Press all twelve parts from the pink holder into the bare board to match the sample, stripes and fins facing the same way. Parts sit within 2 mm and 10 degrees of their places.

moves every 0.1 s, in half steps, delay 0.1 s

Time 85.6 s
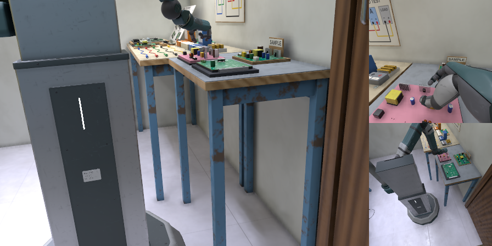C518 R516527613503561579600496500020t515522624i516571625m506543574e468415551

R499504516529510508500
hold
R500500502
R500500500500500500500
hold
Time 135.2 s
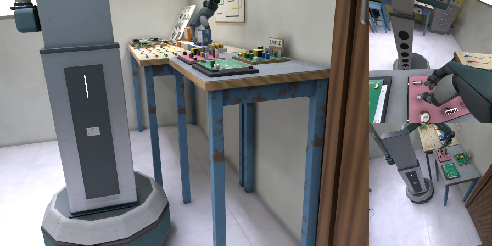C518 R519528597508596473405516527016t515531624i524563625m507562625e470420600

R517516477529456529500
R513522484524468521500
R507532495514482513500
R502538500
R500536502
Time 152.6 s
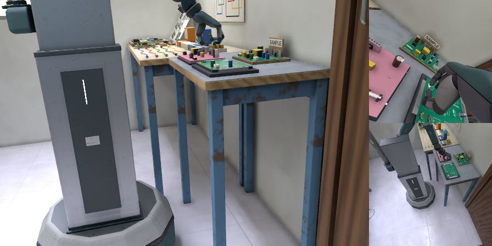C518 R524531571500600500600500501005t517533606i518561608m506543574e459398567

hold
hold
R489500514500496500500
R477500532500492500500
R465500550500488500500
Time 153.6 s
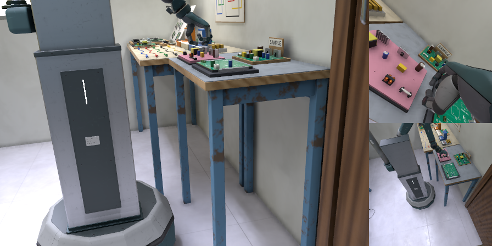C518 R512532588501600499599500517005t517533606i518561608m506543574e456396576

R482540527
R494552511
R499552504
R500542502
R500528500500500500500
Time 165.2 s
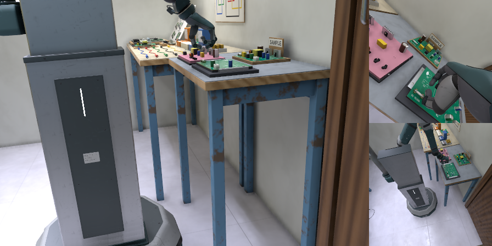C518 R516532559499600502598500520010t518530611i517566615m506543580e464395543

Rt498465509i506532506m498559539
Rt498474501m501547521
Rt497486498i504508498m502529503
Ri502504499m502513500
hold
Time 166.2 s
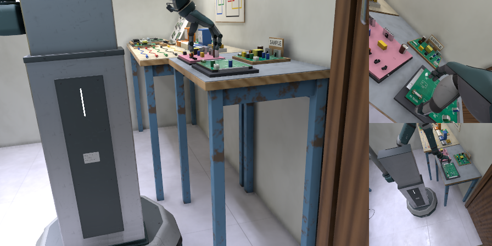C518 R516528559500600500597500523072t515505624i524590625m507594625e460393542

R500500500t500514500i500488500m500488500
Rt500512500i500488500m500488500
Rt500510500i500488500m500488500
Rt500509500i500488500m500488500 B507500500
Rt500509500i500492500m500488500 B519500500
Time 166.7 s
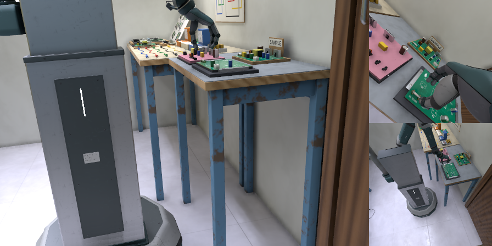C518 R516528559500600500597500523036t515522624i524572626m506574625e460393543

Rt500502500i500494500m500495500 B534500500
Rt500503500m500495500 B547500500
Rm500499500 B556500500
Rt500508498i499496499m500496499 B561500501
Rt500502499i500498499m500498499 B562500501
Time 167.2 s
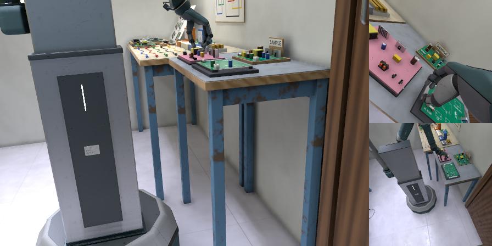C518 R510528583500600500597500523020t515529624i524564625m506565625e454393566

Rt501508498i499495499m500495499 B559500501
Rt500499500i501500500m500499500 B552500500
Rt501506498i500497499m500497499 B542500500
Rt499496502i501503501m500502501 B529500500
Ri500503501 B514500500
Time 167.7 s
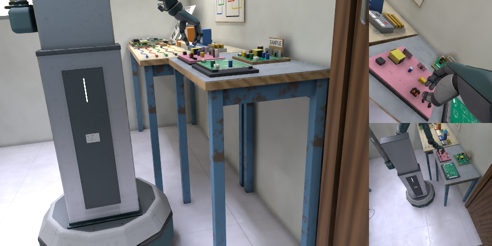C518 R505528607500600500597500523011t516535622i524560624m506561624e448393590

Rt499495502
hold
hold
hold
hold
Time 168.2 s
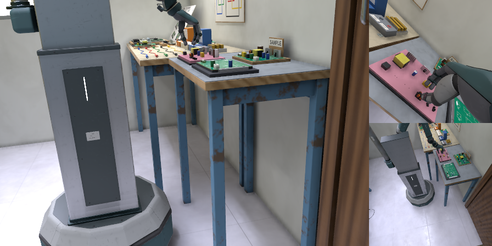C518 R504528608500600500597500523019t515530625i524564626m506563625e448393591

hold
R513500499
R529500500500502500500
R546500497500504500500
R554502497
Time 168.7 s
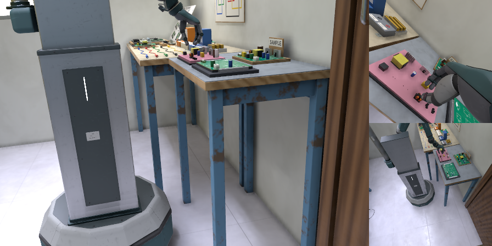C518 R508528608500600500598500522019t515530625i524564626m506563625e450394591

R549510498
R537522498500502500500
R521534498
R507542497
R500538500
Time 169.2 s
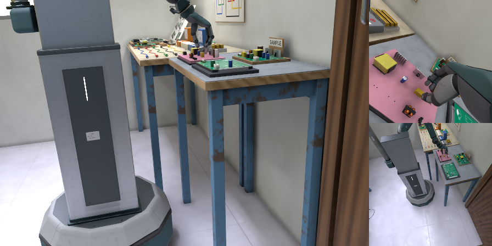C518 R518534608499600500598501520019t515530625i524564626m506563625e457401592

R500532500
R500520500
R500514500
hold
hold
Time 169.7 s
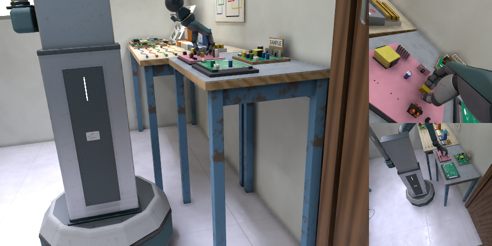C518 R518540608500600500598500520019t515530625i524564626m506563625e461404592

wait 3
R498500502t500506500i500495500m500495500
R497500505
Rt500506500i500494500m500495500
Rt500505500i500494500m500495500
Rt501504499i500498499m500498499
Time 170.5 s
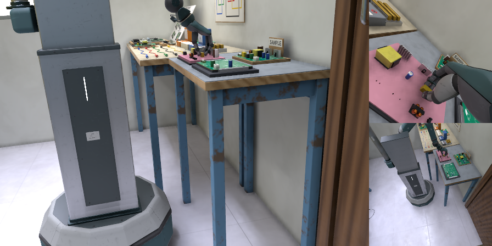C518 R517540609500600500598500521010t515534625i524559626m506559626e461404593

Rt501511496i499495498m500495497
Rt502519493i498493497m499493496
Rt502520492i498491497m499491496
Ri498490496
Rm499490496
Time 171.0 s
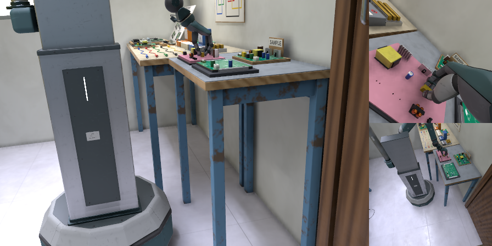C518 R517540609500600500598500521007t515537624i524559626m506558625e461404593

R500494500
R500488500
R500478500
R500468500
R500458500
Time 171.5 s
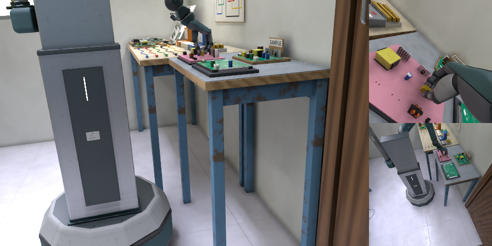C518 R517536609500600500598500521006t515536624i524558625m506558625e458401592

R500454500
R500462500500500500500
R500472500
R500486502
R500494502
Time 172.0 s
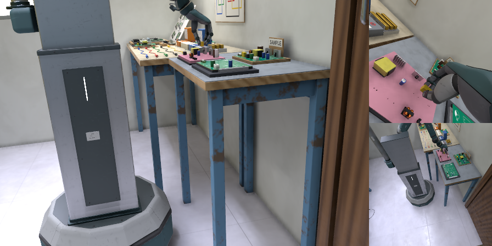C518 R517527609500600500598500521006t515536624i524558625m506558625e452396591

hold
hold
B499500500
B493500500
B482500500
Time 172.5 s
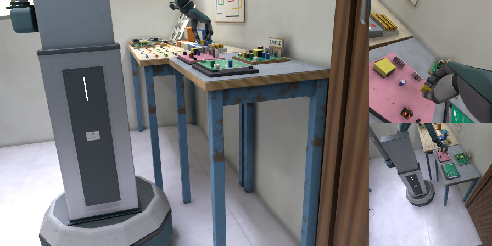C518 R517527608500600500598500521006t515536624i524558625m506558625e452396590

R501500496 B468500500
B456500500
B446500500
B439500500
B435500500
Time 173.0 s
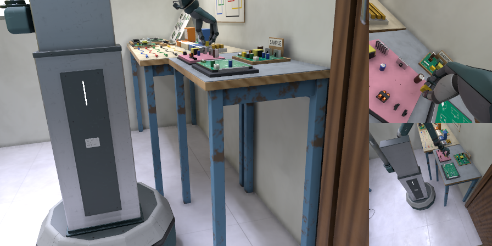C518 R523527585500600500598500521006t515536624i524558625m506558625e458396567

B434500500
B436500499
B442500499
B450500500
B461500500
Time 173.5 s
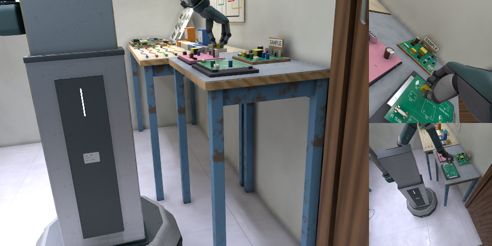C518 R531527554500600500598500520006t515536624i524558625m506558625e465396537

B473500500
B486500500
hold
hold
hold
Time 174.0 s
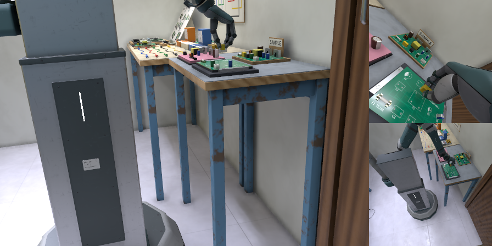C518 R532527548500600500598500521006t515536624i524558625m506558625e467396530

hold
hold
hold
R485500503
R469500504500498500500
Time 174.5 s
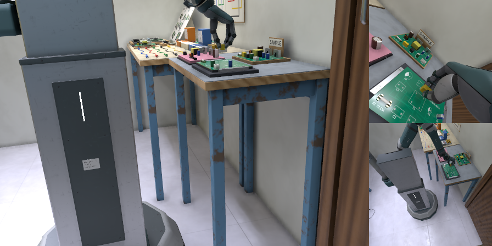C518 R530527548500600500598500521006t515536624i524558625m506558625e467395530

R452500506500496500500
R443502508500494500500
R447506509500494498500t501518493
R458516507
R477528503
